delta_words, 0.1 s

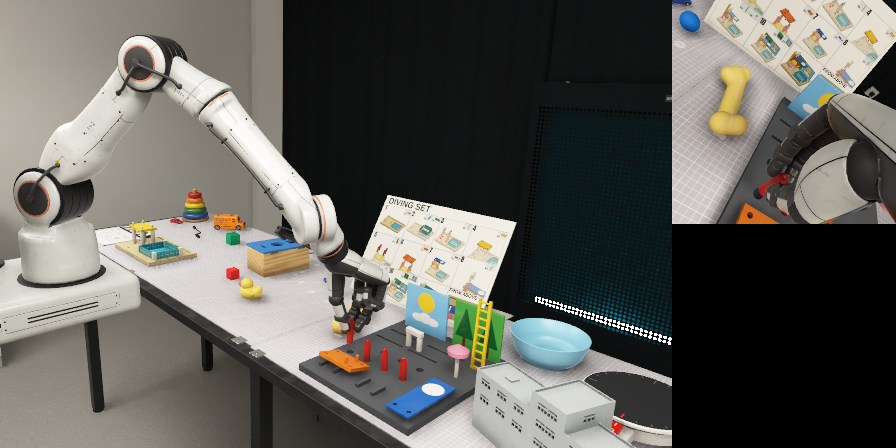R 46 503 1094, 0 100 0, 73 0 69, 4, tips 22 55 176, 34 81 178, 9 79 178, -14 59 82, -31 59 75. Base. Camera 587, 1 25 97, 100 -3 0

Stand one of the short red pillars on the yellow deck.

R left 5 up 31 away 5 tipaway 0 close 4t500505498i499498500m500498498r500500500l501500500 B500500500
